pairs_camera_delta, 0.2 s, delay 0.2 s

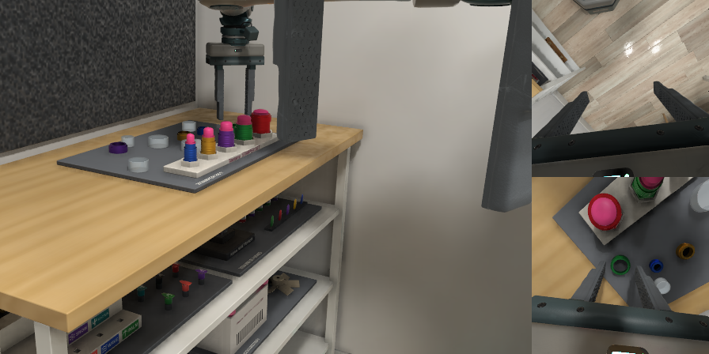R -75 -151 1425, -3 95 30, -95 6 -31, 58. L 62 -17 307, -3 95 30, 62 26 -74, 128. Base. Camera 341, 3 -95 -30

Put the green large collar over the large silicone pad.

R: position x=-1 y=+6 z=+3 rotation rx=+0.2 ry=-0.1 rz=+0.3 | L: position x=+0 y=+0 z=+0 rotation rx=+0.0 ry=+0.0 rz=+0.1 | base forward=+0 left=+0 turn_left=+0.0
